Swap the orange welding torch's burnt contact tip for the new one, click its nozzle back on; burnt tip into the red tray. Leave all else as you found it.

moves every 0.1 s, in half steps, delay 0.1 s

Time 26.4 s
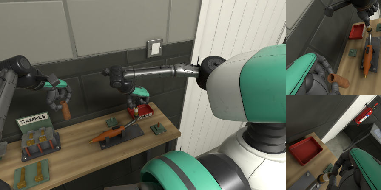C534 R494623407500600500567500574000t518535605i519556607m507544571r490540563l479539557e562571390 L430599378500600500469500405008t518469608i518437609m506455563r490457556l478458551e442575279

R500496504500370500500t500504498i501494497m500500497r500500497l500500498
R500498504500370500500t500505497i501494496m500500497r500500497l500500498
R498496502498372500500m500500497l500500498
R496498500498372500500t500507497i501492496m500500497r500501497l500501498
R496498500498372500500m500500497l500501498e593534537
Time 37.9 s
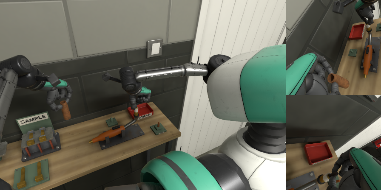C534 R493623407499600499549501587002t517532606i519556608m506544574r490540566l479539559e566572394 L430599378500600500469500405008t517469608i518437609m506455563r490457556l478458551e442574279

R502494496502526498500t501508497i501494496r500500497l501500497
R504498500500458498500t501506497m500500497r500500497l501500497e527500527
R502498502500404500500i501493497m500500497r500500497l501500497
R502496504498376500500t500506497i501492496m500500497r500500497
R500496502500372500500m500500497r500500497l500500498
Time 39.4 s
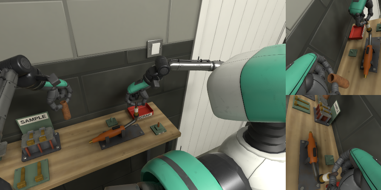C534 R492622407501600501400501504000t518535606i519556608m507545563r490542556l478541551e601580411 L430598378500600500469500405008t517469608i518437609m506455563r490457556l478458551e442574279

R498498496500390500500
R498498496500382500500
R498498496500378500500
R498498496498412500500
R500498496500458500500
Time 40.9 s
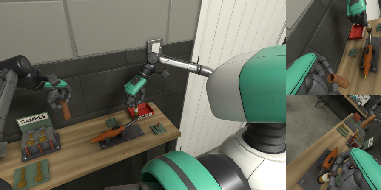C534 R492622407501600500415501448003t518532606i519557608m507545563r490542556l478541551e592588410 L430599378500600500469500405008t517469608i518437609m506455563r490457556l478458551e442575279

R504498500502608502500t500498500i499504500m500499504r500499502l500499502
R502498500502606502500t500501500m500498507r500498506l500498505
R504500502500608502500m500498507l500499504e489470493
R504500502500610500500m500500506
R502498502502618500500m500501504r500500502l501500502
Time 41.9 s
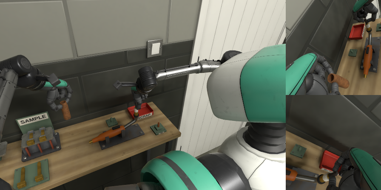C534 R493622407499600499486501599002t517534607i518559608m506543574r490540566l479539559e581571403 L430598378500600500469500405008t517469608i518437609m506455563r490457556l478458551e442574279

R502498496502626498500t500497500i500495500e397510430
R501500494500618496500t501502498i500499498e406492419
R501498494500578498500t501506497i501497497m500500497r500500497l500501498
R502496496500526500500t501508496i501495496l501500497
R502498500500458498500t501506497m500500497r500500497l501501497e529496525
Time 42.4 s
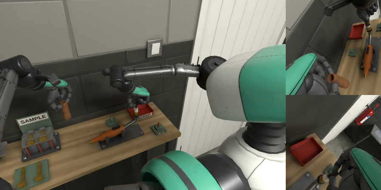C534 R493623407500600500574500567000t518534606i519556607m507544573r490540565l479539559e560571388 L430599378500600500469500405008t517469608i518437609m506455563r490457556l478458551e442575279

R502496502500406500500t500506497i501492496m500500497r500500497l501501497 Le500502498
R502496504500378500500t500506498m500500497
R500496504500372500500m500500497r500500497l500500498
R498496502500370500500t500507497m500500497r500501497l500500498e606490558
R498498500498370500500
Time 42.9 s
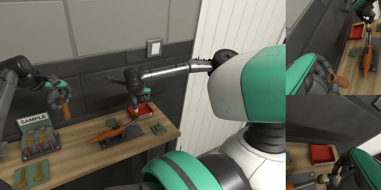C534 R493622407501600500511500599000t518535606i519555608m507544568r490540560l479540555e575567399 L430599378500600500469500405008t517469608i518437609m506455563r490457556l478458551e442575279

R498498500498372500500m500500497r500501498l500501498e604512544
R498498498498374500500
R498498498498380502500
R498498498498388502500m500501498r500501498l500501499
R498500498498394500500
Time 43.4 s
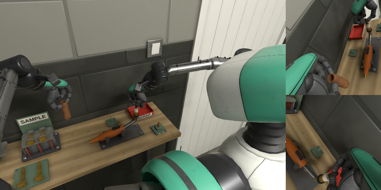C534 R493622407501600500417501555000t518536606i519556608m507544564r490541558l478541552e598572409 L430599378500600500469500405008t517469608i518437609m506455563r490457556l478458551e442575279

R498500496498396500500e501546508
R498500496498396500500
R498498496498392500500
R498498496498388500500
R498498496500382500500
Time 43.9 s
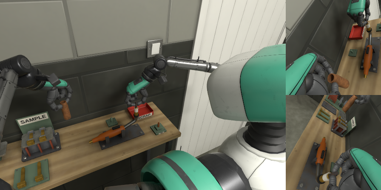C534 R492622407501600500405501468000t518536606i519556608m507545563r490542556l478542551e597584411 L430599378500600500469500405008t517469608i518437609m506455563r490457556l478458551e442575279

R498498496500380502500t500506497r500501500
R500498496500418502500t500502499i501497499
R500498498500472500500t499500500i500501500r500499500
R500498500502540498500t500499500i500502500r500499500
R502500502502592498500i500503500e589496538
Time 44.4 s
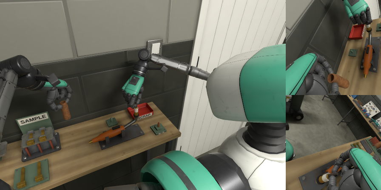C534 R492622407499600500452499412001t518534607i519555608m507545563r490542556l478542551e578588404 L430599378500600500469500405008t517469608i518437609m506455563r490457556l478458551e442575279

R504500502502616498500t500498500i500503500
R504500502502618500500t500496500i499504500
R502498500502614502500
R502498500500610502500t500499500i499503500m500499504r500499502l500499501e549446504
R504498502500608502500t500501500m500499506r500499506l501498505
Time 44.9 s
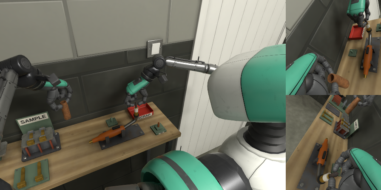C534 R492622407501600500402501481008t518530607i518561608m507545563r490542556l478542551e598584411 L430599378500600500469500405008t517469608i518437609m506455563r490457556l478458551e442575279

R504500502502608502500m500500506r500499505l500499503e491462493
R504498500502610500500m500500506l501498503
R504498500502616500500m500500505r500500502l501498503
R502498500502624500500t500503500i500498500m499500504r500500505l501499505
R502498498502628500500t500505500i501495500
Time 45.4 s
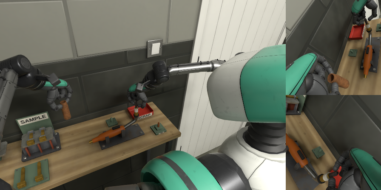C534 R493622407500600499427501568007t518531607i518562608m507544572r490540562l479539556e596574409 L430598378500600500469500405008t517469608i518437609m506455563r490457556l478458551e442575279

R502498498502628498500i501495500e396486454
R504498498502628498500t500503500i501495500m500500501e395488444
R503498496502628498500t500497500i500495500e396494436
R502500496500628498500i500495499
R501502494500622496500t501501498i500498498r500500499l500500499e404498419
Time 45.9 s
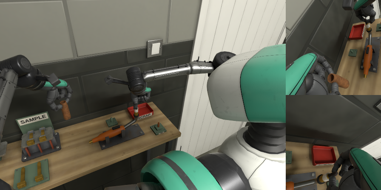C534 R494622407499600500527501596001t517534607i519556609m506543574r490540566l479539560e572571398 L430598378500600500469500405008t517469608i518437609m506455563r490457556l478458551e442575279

R499500494500582496500t501506497i501496497m500500497r500500497l500500498
R499494494502532498500t501508496i501494496l500500497
R504498498498464500500m500500497r500500497l501500497e525498525
R502496502498408500500t501507498i502492496m500500497r500500497
R502496502498378500500t500506498m500500497r500500497l501501497
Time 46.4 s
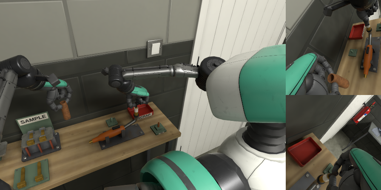C534 R493623407500600500570500572000t518535605i519556608m506544571r490540563l479539557e561571389 L430599378500600500469500405008t517469608i518437609m506455563r490457556l478458551e442575279

R500496502500370500500m500500497r500500497
R498498502500370500500i501492495m500500497r500500497l500500498e606488558
R498498500500370500500m500500497r499500497l500500498
R498498500498372500500e606512546
R498498498498372500500m500500497r500501498l500501498
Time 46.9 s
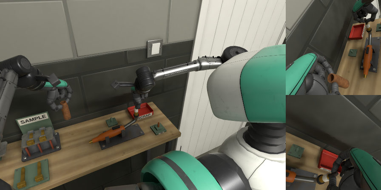C534 R493622407501600500469500595000t517535606i520555608m506544566r490540559l479539553e585567404 L430599378500600500469500405008t517469608i518437609m506455563r490457556l478458551e442575279

R498498498498378502500
R498498498498386502500
R498498498498392502500m500501499r499502499l500501499e528546515
R498500498498396500500
R498500498498396500500
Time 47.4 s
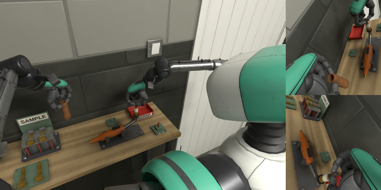C534 R492622407501600501403501523000t517535606i520555608m506544563r490541556l479541551e601576410 L430599378500600500469500405008t517469608i518437609m506455563r490457556l478458551e442575279

R498500498498394500500e461544497
R498496498498390502500
R498494498498384500500
R500496496498378500500
R499496494498406500500e402496459
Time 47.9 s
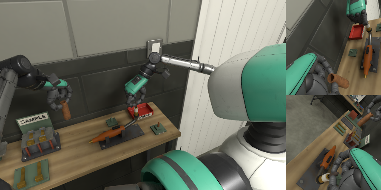C534 R492621407500600501423501436000t517535606i520555608m506545563r490543556l478541551e589586409 L430599378500600500469500405008t517469608i518437609m506455563r490457556l478458551e442575279

R500498496498452500500
hold
Rt502504498i500493496
R502498500502502500500t502502499i499496497
Rt502502500m500500501r500500501l500500501
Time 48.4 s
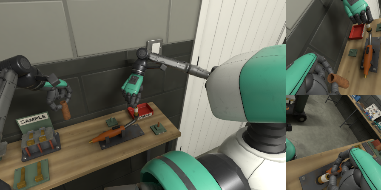C534 R492621407500600499457499410000t517535606i520555608m506545563r490543556l478541551e576586403 L430598378500600500469500405008t517469608i518437609m506455563r490457556l478458551e442575279

Rm500500502
R500496500i501496498r500500501
R502484500t500503499l501500501
R503474508502502502500
R506470530507512505500
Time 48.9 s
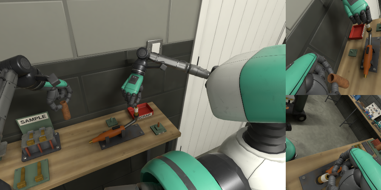C534 R492620407500600500456500410001t519534607i519555608m506545564r490542557l478541552e576585403 L430599378500600500469500405008t517469608i518437609m506455563r490457556l478458551e442575279

R511476557513526508500
R518486582520538512500
R522500596522544517500e570494530
R522516600522546519500m500500501
R519534592521542520500t500504498i501495497
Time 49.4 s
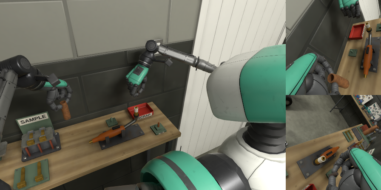C534 R494616422493599513436506423001t518534607i519555608m506545565r490542557l479541552e586583408 L430599378500600500469500405008t517469608i518437609m506455563r490457556l478458551e442575279

R515564571514528514500t500505498m500500499r500500499l500500499
R508586547507512507500t500506498i501494496
R503596524t501506498i501493496m500500498r500501499e510542501
R501588508t501504498i501494496r500501499e508536499
R502568500t501503499i501495497e506528499
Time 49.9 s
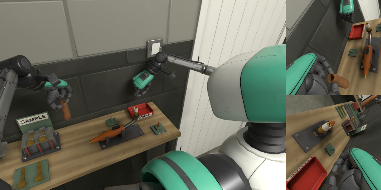C534 R496631439487596524421505439000t518535606i519555608m506545564r490543557l478541551e596591411 L430599378500600500469500405008t517469608i518437609m506455563r490457556l478458551e442575279

R502544498t500502499i500496497
R500520498m500500501r500499501l500500501
hold
Ri501496498m500500502
hold
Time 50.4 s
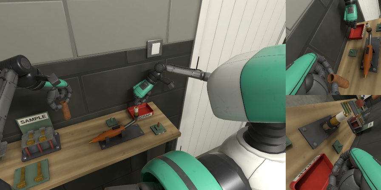C534 R497642439487596525421505439000t518534606i519555608m506544564r490542557l478541552e596595411 L430599378500600500469500405008t517469608i518437609m506455563r490457556l478458551e442575279

R502498500
R502512500
R502530500
R500548500
R500556500
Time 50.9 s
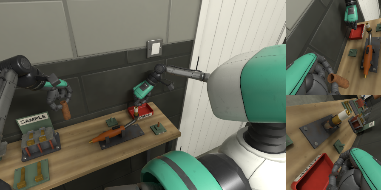C534 R497645439487596525421505439000t518534606i519555608m506544565r490542557l478541552e596596410 L430599378500600500469500405008t517469608i518437609m506455563r490457556l478458551e442575279

R500550500
R502538500r500500501
R502520500t500501500i500498499r500500501
Rt500499500i500501500r500500499
Rr500500499
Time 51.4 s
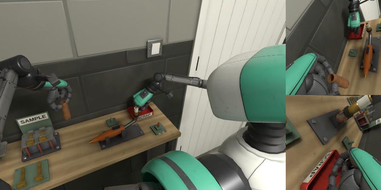C534 R497655439487596524421505439001t518534606i519555608m506544565r490542558l478541552e596602410 L430599378500600500469500405008t517469608i518437609m506455563r490457556l478458551e442575279

Rt500498500i500502500
Rt500497500i500502500
Rt500496500i500504500
Rt500496500i499507500m500499504r500499504l500500502
Rt500499500m500500506l501498505
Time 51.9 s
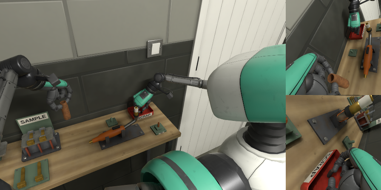C534 R497655439487596525421505439006t518530606i519559608m506545565r490542557l478541552e596602410 L430599378500600500469500405008t517469608i518437609m506455563r490457556l478458551e442575279

Rm500500506
Rt499501500m500500505r500500502l500500503
Rr500500502l500500502
R500498500r500500502
Rm500500501r500500502l501499502
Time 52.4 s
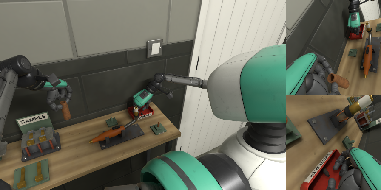C534 R497655439487596525421505439010t517529606i518565608m506544573r490541563l478540558e596602410 L430599378500600500469500405008t517469608i518437609m506455563r490457556l478458551e442575279

R500496500r500500502
Rr500500502
hold
Rr500499501
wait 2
R500482498
R502462498e507476505
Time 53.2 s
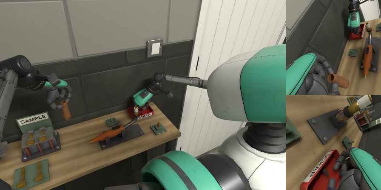C534 R497655439487596525421505439010t517529606i518565608m506544574r490540566l479539559e596602410 L430599378500600500469500405008t517469608i518437609m506455563r490457556l478458551e442575279

R507438491498500500500
R518432480496500497500
R535448455489496493500
R555476435483492490500
R565498424478492487500e555498505
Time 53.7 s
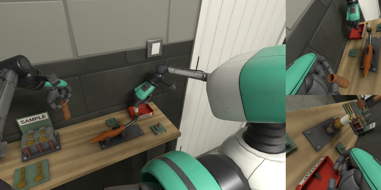C534 R500642434489597522422505438010t517529606i518565608m506544574r490540566l479539559e600595411 L430598378500600500469500405008t517469608i518437609m506455563r490457556l478458551e442575279

R565502422476492487500e551500504
R561504424476492487500e546502500
R554506431478492489500
R542504447485494492500
R530504464
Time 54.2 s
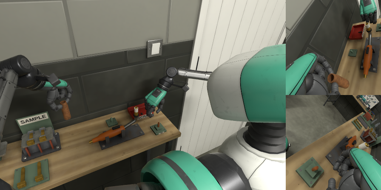C534 R516643416498600504427501432010t517529606i518565608m506544574r490540566l479539559e613596412 L430598378500600500469500405008t517469608i518437609m506455563r490457556l478458551e442575279

R516502482
hold
hold
hold
R495512495
